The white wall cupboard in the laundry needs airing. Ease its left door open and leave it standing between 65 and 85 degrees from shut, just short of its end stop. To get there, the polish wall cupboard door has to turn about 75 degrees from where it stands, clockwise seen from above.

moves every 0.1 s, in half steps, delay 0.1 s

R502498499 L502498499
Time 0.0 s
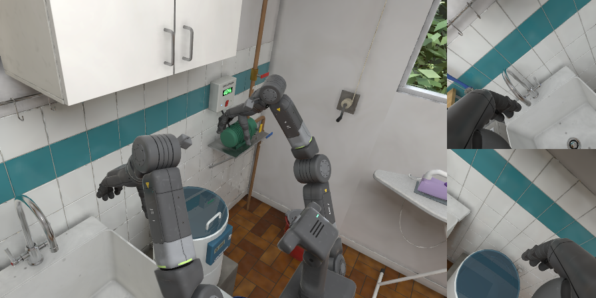C532 R521632483500600500419500558096t515488623i521606624m504606625r487607622l472604602e588645461 L457632391500600500582500442096t515512623i521394624m504394625r487393622l472396602e500644333

hold
R502500499 L502500499
Re511496512 Le495494486
Re517490517 Le492490479
Re520488518 Le492486476
Re518488519 Le490488475
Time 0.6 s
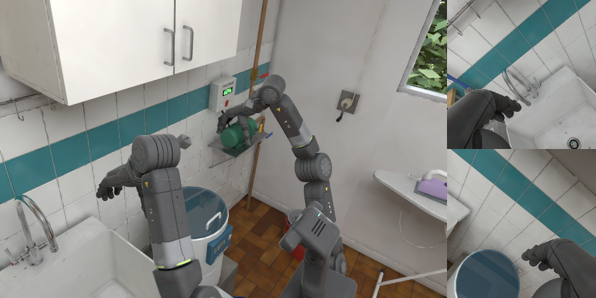C532 R521632483500600500419500558096t515488623i521606624m504606625r487607622l472604602e590644462 L457632391500600500582500442096t515512623i521394624m504394625r487393622l472396602e499643331

R500500500e521486519 Le488484474
Re522482521 L500500500e489482471
Re525482521 Le491478470
Re526480523 Le492476469
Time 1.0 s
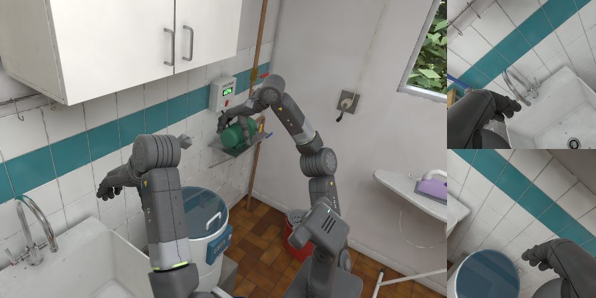C532 R521632483500600500419500558096t515488623i521606624m504606625r487607622l472604602e594640466 L457632391500600500582500442096t515512623i521394624m504394625r487393622l472396602e497639326

Re528478522 Le492476469
Re527476520 Le491474470
Re527476520 Le491474470
R502500499e526474518 Le492472471
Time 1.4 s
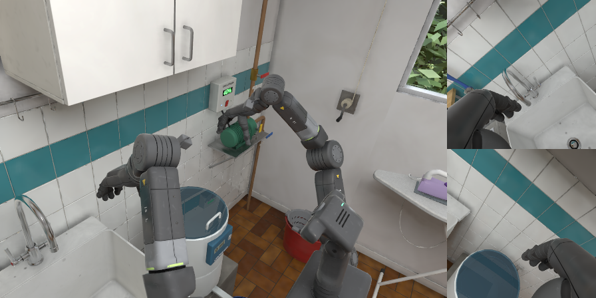C532 R521632483500600500419500558096t515488623i521606624m504606625r487607622l472604602e599636470 L457632391500600500582500442096t515512623i521394624m504394625r487393622l472396602e496634320

Re524474517 Le493472473
Re522476516 Le494474475
Re519476516 Le492474476
Re519474516 Le494472477
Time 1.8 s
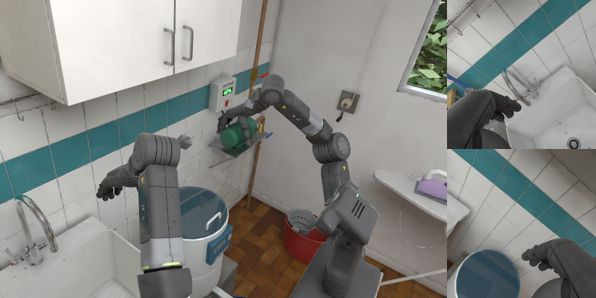C532 R521632483500600500419500558096t515488623i521606624m504606625r487607622l472604602e604630474 L458632391500600500582500442096t515512623i521394624m504394625r487393622l472396602e494628314

R502498499e519472513 L502498499e494472477
Re518474514 Le495472479
Re517474513 Le493472480
Re517474513 L502498499e493472480
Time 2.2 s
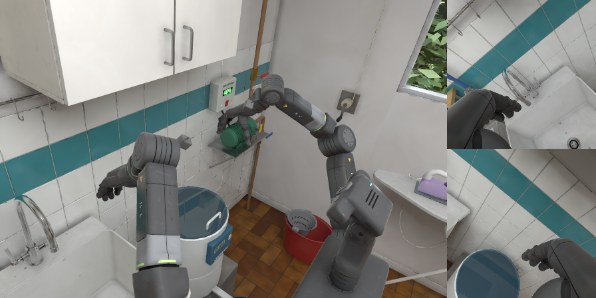C532 R521632483500600500419500558096t515488623i521606624m504606625r487607622l472604602e608625477 L457632391500600500582500442096t515512623i521394624m504394625r487393622l472396602e493622309

R502496499e514472512 Le493472483
Re514472512 Le493472483
Re514472512 Le494470485
Re513478511 Le495474486
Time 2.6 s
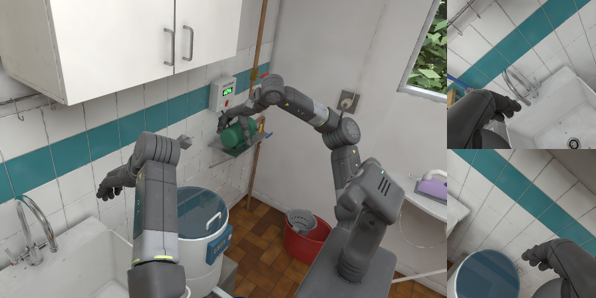C532 R521632483500600500419500558096t515488623i521606624m504606625r487607622l472604602e611617480 L458632391500600500582500442096t515512623i521394624m504394625r487393622l472396602e491615305

Re509482509 L503496498e496480491
Re506486505 Le495486494
Re505488504 Le496488495
R503496498e504490505 Le496490495
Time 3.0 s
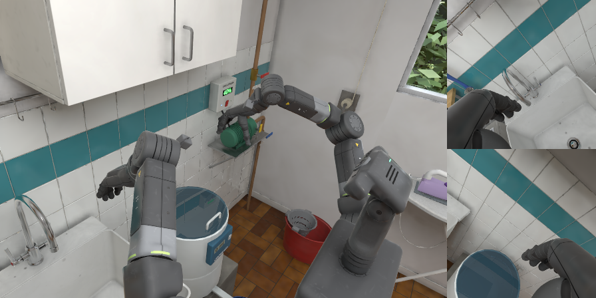C532 R521632483500600500419500558096t515488623i521606624m504606625r487607622l472604602e613614482 L458632391500600500582500442096t515512623i521394624m504394625r487393622l472396602e490611303

Re502494503
hold
hold
hold
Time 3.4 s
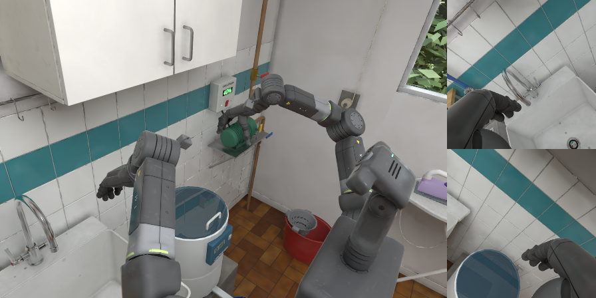C532 R521632483500600500419500558096t515488623i521606624m504606625r487607622l472604602e613613482 L457632391500600500582500442096t515512623i521394624m504394625r487393622l472396602e490611303

L502490506499502506500t500499500i500501500m500501500r500501500l500501500
L500486517498506514500t500494501i500506501m500507500r500507500l500505503
L499480530496512522500t500489501i500511501m500512500r500512500l500508504
L501476539495514531500t500485501i500514501m500512500r500512500
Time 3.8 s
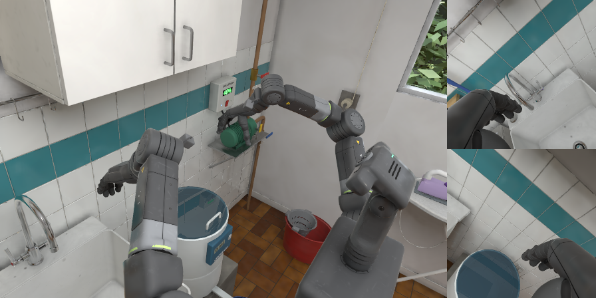C532 R521632482500600500419500558096t515488623i521606624m504606625r487607622l472604602e613613482 L457631393494600499580504440094t515508624i521399625m504399625r488398622l472399604e490610304

L500468552494516539500t500487500i500512500m500512500r500512500l501507503
L501462559493520545500t500497500i500501500m500501500r500506500l501506503e515470538
L502458565492522547500t500486500i500507500m500505500r500506500l500507502
L503456569492524550500t500497500i500504500m500504500
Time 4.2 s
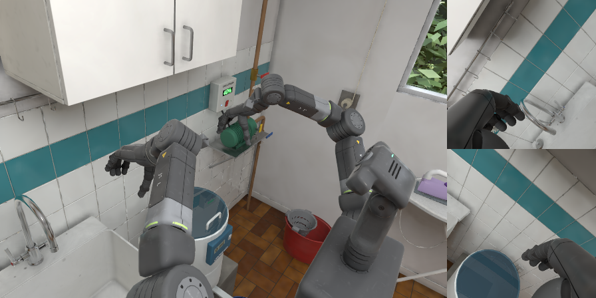C532 R521632483500600500419500558096t515488623i521606624m504606625r487607622l472604602e613613482 L455623406462592497565524428068t515493625i521411626m504409625r488412622l473410609e493603313

L505454573492524550500t500491500m500503500l500502500
L507452571492524550500t500503500m500502500l500501500
L510452572492522550500t500503500e520478545
L514450574492522550500l499496499e521480546
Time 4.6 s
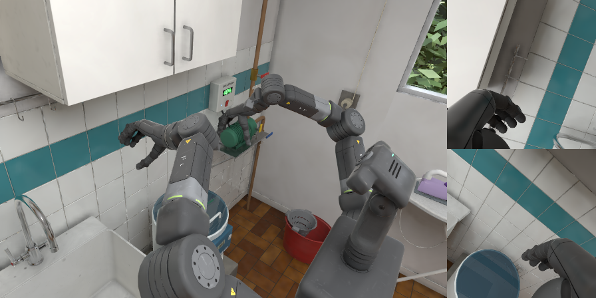C532 R521632483500600500419500558096t515488623i521606624m504606625r487607622l472604602e613613482 L455614420435576499544537418059t515489625i521415626m504413625r488414622l474417611e495601321

L518448573492524550500m500501500e520484545
L519450575490524551500e517490544
L521450574493524552500l500500499e516492545
L524450574493524552500l500500499e514496544
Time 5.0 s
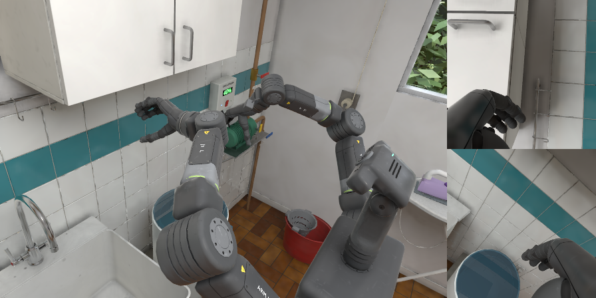C532 R521632483500600500419500558096t515488623i521606624m504606625r487607622l472604602e613613482 L458603437412548508514542410061t515491625i521415626m504414625r488414622l473414610e500597331

L528452573492524550500l500500499e513498545
L531452574492524550500l499495498e513500545
L534452574492524550500e513504545
L535454573492524550500e511508546
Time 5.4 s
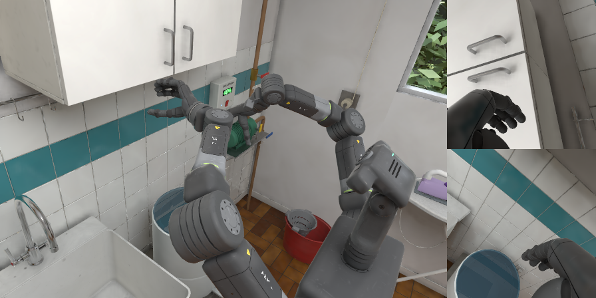C532 R521632483500600500419500558096t515488623i521606624m504606625r487607622l472604602e613613482 L464590456403511524481534408061t515491625i521415626m504415625r488414622l474416611e503596343

L538456574492524550500e508510549
L542460571492524550500e505514548
L542464568491524549500l500501500e504518546
L537468562493522545500l499496499e503522545
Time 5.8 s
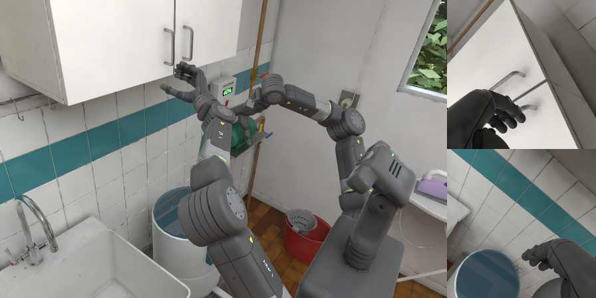C532 R521632483500600500419500558096t515488623i521606624m504606625r487607622l472604602e613613482 L471582471409483538459519411061t515491625i521415626m504415625r488414622l474416611e505598350

L533470550495518538500e499520540
L527478537497514530500
L520484525498510521500l500499499
L513490515498508514500l500499499
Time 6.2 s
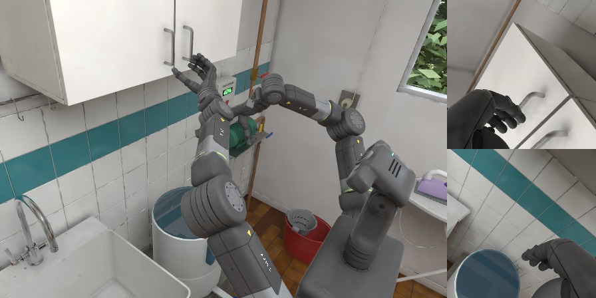C532 R521632483500600500419500558096t515488623i521606624m504606625r487607622l472604602e613613482 L478576482421463549446503416061t515491625i521415626m504415625r488414622l473414610e505602359

L506494505499504508500l500500499
Ll500501500
L501496494l499496499
hold
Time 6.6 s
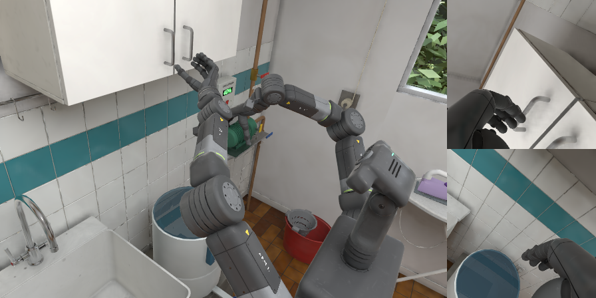C532 R521632483500600500419500558096t515488623i521606624m504606625r487607622l472604602e613613482 L479576484424460552444500417061t515491625i521415626m504415625r488414622l474418611e505603361

hold
Ll500500499
Ll500500499
L501494492l500500499
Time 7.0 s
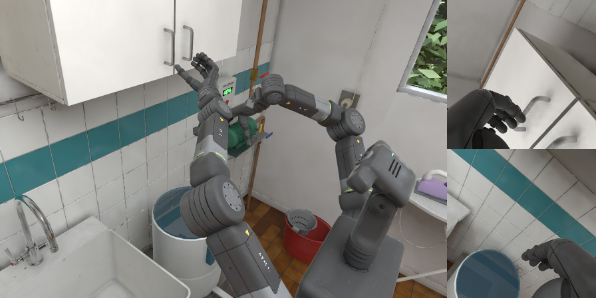C532 R521632483500600500419500558096t515488623i521606624m504606625r487607622l472604602e613613482 L479576484424460552444500417061t515491625i521415626m504415625r488414622l474417611e505603361

Ll499494498
hold
hold
L477490512t500497500i500503500m500503500r500503500l499496499
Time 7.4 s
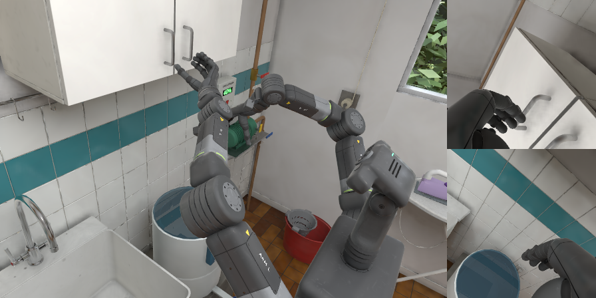C532 R521632483500600500419500558096t515488623i521606624m504606625r487607622l472604602e613613482 L479575483424460551444500417061t515491625i521415626m504415625r488414622l474416611e505603360

L453484527t500496500i500504500m500505500r500505500l499498499
L441482535t500496500i500504500m500505500r500505500l499499499
L446482534500502500500t500496500i500505500m500505500r500505500l499499499
L459482525t500496500i500505500m500505500r500505500l499497498
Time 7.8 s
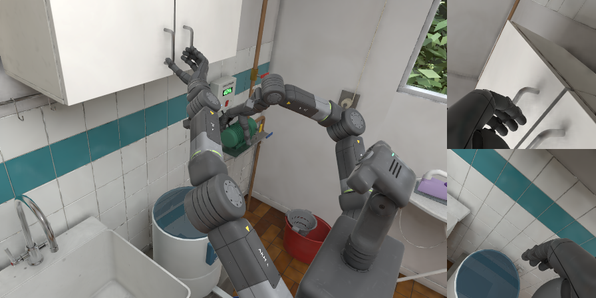C532 R521632483500600500419500558096t515488623i521606624m504606625r487607622l472604602e613613482 L470572489424460552444500417053t515488625i521419626m504420625r488419622l474417611e506608368

L474484512t500496500i500505500m500505500r500505500l499497498
L490488500t500496500i500506500m500505500r500505500l499492498
L498492494t500496500i500506500m500505500r500505500
Lt500496500i500506500m500505500r500505500
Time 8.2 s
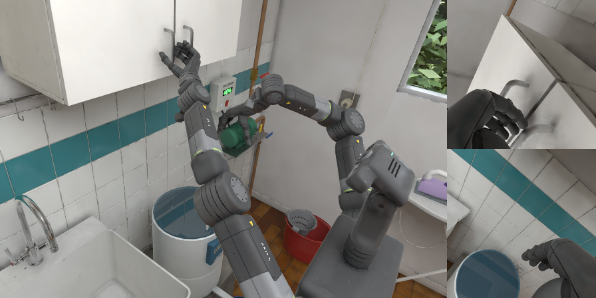C532 R521632483500600500419500558096t515488623i521606624m504606625r487607622l472604602e613613482 L465570493425460552443500418040t515482625i521428626m504427625r488426622l473412610e510613377

Lt500495500i500506500m500505500r500505500
Lt500495500i500506500m500505500r500505500
Lt500495500i500506500m500505500r500505500
Lt499495500i500506500m500505500r500505500
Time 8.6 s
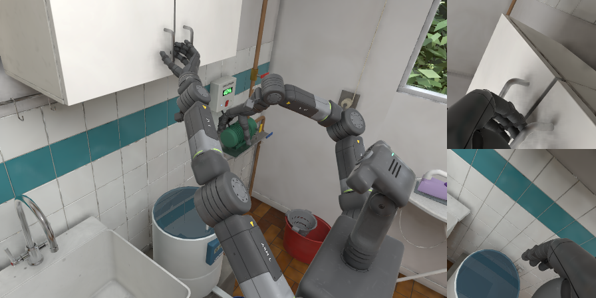C532 R521632483500600500419500558096t515488623i521606624m504606625r487607622l472604602e613613482 L465570493425460552443500418027t516476625i521435626m504433625r488433622l472410609e511613377

Lt499495500i500506500m500505500r500505500
Lt500495500i500506500m500505500r500505500
Lt500495500i500507500m500505500r500505500
Lt500495500i500507500m500505500r500505500
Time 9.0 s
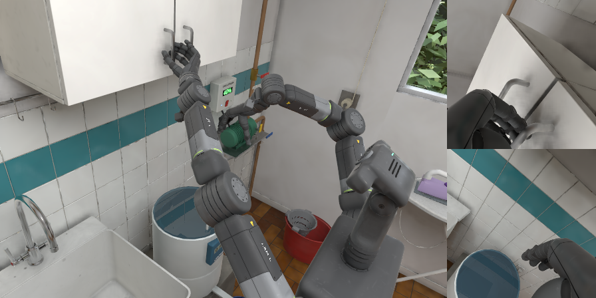C532 R521632483500600500419500558096t515488623i521606624m504606625r487607622l472604602e613613482 L465570493425460552443500418014t515470625i521443626m504440626r488439622l472410609e510613377

Lt500495500i500507500m500506500r500505500
Lt500495500m500506500r500505500
Lt500495500m500506500r500501500
Lt500495499
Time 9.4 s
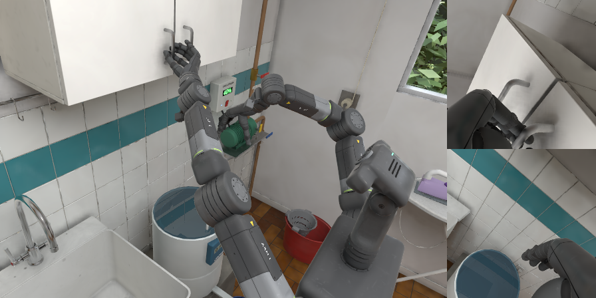C532 R521632483500600500419500558096t515488623i521606624m504606625r487607622l472604602e613613482 L465570493425460552443500418001t515464625i521449626m504447626r488444622l472410609e511613377

Lt500495500
Lt500495500
hold
Lt501494498i500507498m500502499r500501499
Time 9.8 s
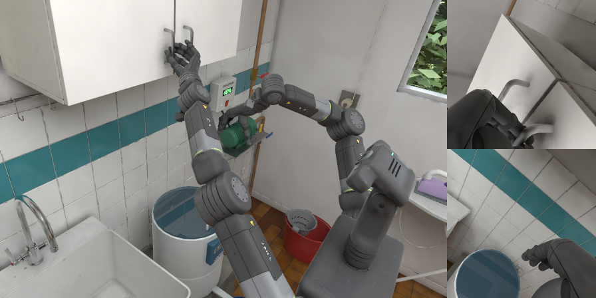C532 R521632483500600500419500558096t515488623i521606624m504606625r487607622l472604602e613613482 L465570493425460552443500418000t515460625i521448626m504449626r488443622l472410609e511613377

Lt502482492i499514495m500506497r500503499l500501500
Lt504471484i498519491m500509495r500504498
L503498490t504470483i497520490l500502500
L508498487500502500500t504471484i497520490m501507496r500504498l500502501
L516498481500506500500l501503501
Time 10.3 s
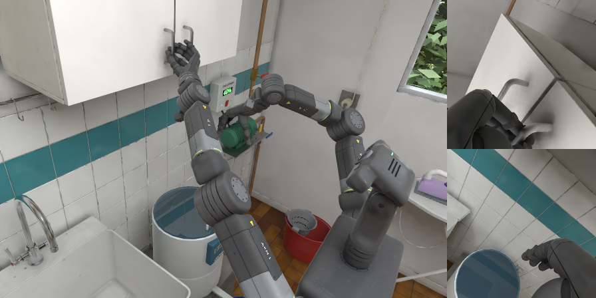C532 R521632483500600500419500558096t515488623i521606624m504606625r487607622l472604602e613613482 L465570493425460552443500418000t514456623i521450626m503452624r487444621l472411609e510613377

L524498475500510500500l501502500
L533498464500514500500l501500500
L540498456500516500500l500499500
L543498450502520499500t505473485r501504499
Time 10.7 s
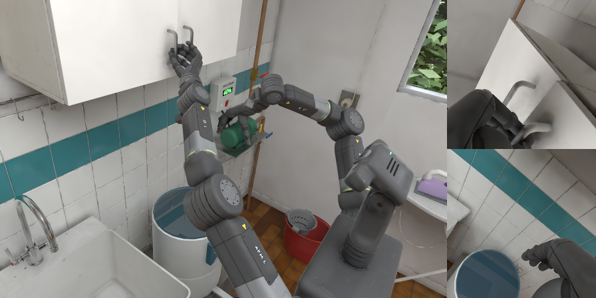C532 R521632483500600500419500558096t515488623i521606624m504606625r487607622l472604602e613613482 L470570489429460558437500422000t514455623i521450625m504453624r487444621l472413610e502610366

L546498440502526499500l501500500
L550498429500530500500l501499500
L552496418500532500500
L550496409500534500500l500499500
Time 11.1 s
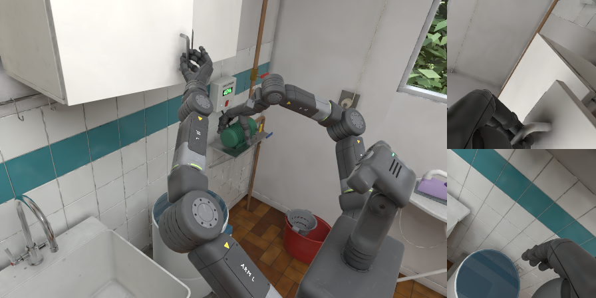C532 R521632483500600500419500558096t515488623i521606624m504606625r487607622l472604602e613613482 L480570477440460570424500435000t514455622i521450625m504453624r488444622l472412610e491611350

L547496404500536500500
L540498402500536500500
L535498401500536500500e466532426
L527498401500536500500e473530428
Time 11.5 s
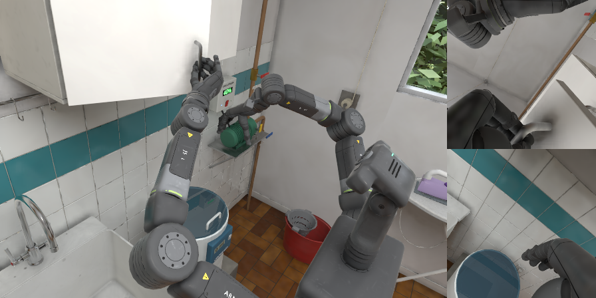C532 R521632483500600500419500558096t515488623i521606624m504606625r487607622l472604602e613613482 L490570458459460582410500456000t514455622i521450626m504453624r488444622l472411609e483617333

L522498400500536500500e477532430
L515498398502536499500e480532435
L509498397500536500500e486532439
L504498396500536500500e489532444
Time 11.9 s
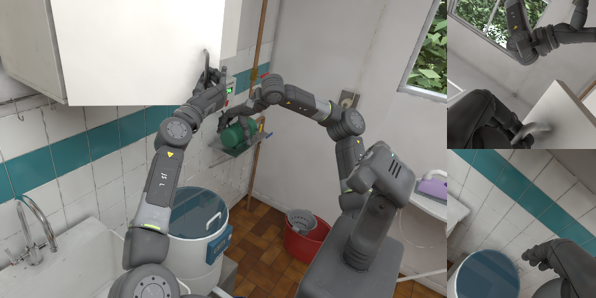C532 R521632483500600500419500558096t515488623i521606624m504606625r487607622l472604602e613613482 L495570438481460590402500479000t514455622i521450626m504453624r488444622l472411609e479623319

L497498396500536500500
L491498398499536498500
L483498398499536498500
L481498405500534500500
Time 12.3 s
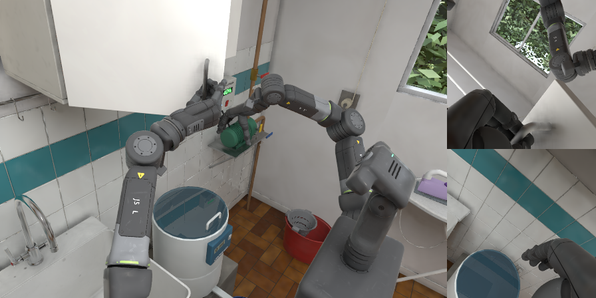C532 R521632483500600500419500558096t515488623i521606624m504606625r487607622l472604602e613613482 L495570419501460592400500501000t514455622i521450625m504453624r488444621l472411609e478628311

L477498413500532500500
L477498428500528500500
L479498441499522498500
L484498457499516498500
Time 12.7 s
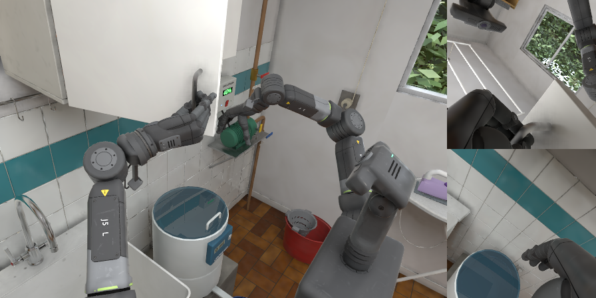C532 R521632482500600500419500558096t515488623i521606624m504606625r487607622l472604602e613613482 L491570401521460589403499523000t514455622i521450625m504453624r488444621l472411609e477632306

L489498471500512500500e500498500
L496498484500508500500
hold
hold
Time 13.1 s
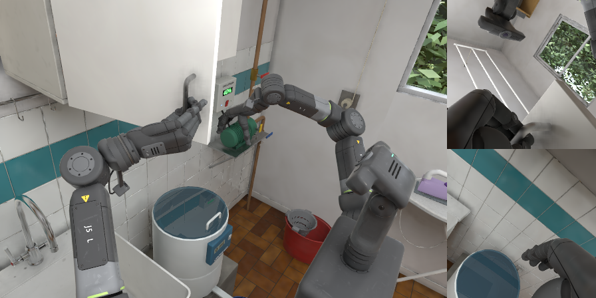C532 R521632482500600500419500558096t515488623i521606624m504606625r487607622l472604602e613613482 L488570394530460587405500532000t514455622i521450625m504453624r488444621l472411609e477633306

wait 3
L504498499
L507498503
hold
hold
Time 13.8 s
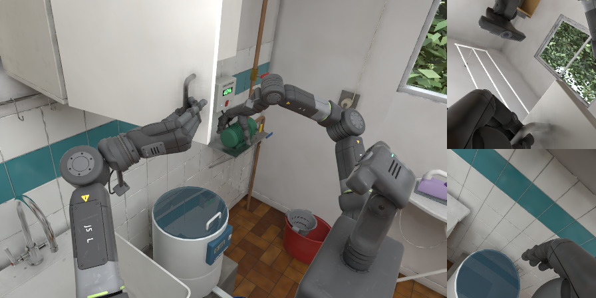C532 R521632483500600500419500558096t515488623i521606624m504606625r487607622l472604602e613613482 L489570395530460587405500532000t514455622i521450625m504453624r488444621l472411609e477633306

hold
L503498498
Lt504477488i498517492m501506497
Lt502490496i499507497m501502499r500501499
L502500496t500501500i499500500m500499500r500499500
Li499499500l500499500
Lt500501500i500499500m499498500r500498500l500498499
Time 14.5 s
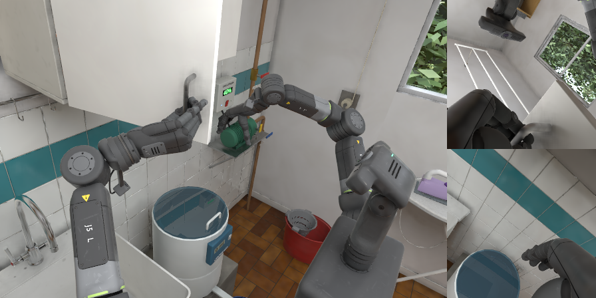C532 R521632483500600500419500558096t515488623i521606624m504606625r487607622l472604602e613613482 L489570394530460587405500532000t514457623i521448626m504451624r488443621l472411609e477633306

Lt500502500i500496501m500497500r500497500l500497499
Lt500510501i500491500m500492501r500496500l501494498
Lt500516501i500488500m499483502r500491500l500489495
L503498498t501520501i500484499m500483500r500487500l499487494
